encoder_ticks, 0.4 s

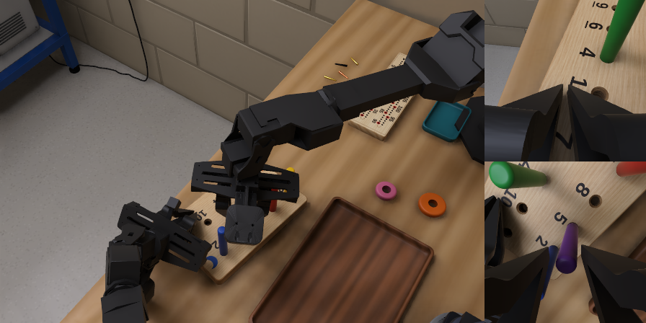R joints 59 48 40 -1 86 -63, 363 31 94, 7 9 -99, -85 -52 -11, 25. L joints 36 34 94 72 36 74, 451 50 30, 10 -76 -64, -99 -9 -5, 4. Camera 132 341 771, 34 -48 -81, -82 -58 -1
2720,2592,2504,2041,3023,1334,25,2453,2435,3113,2864,2458,2893,4

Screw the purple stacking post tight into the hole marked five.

2721,2583,2518,2040,3012,1123,25,2453,2435,3113,2864,2458,2893,4
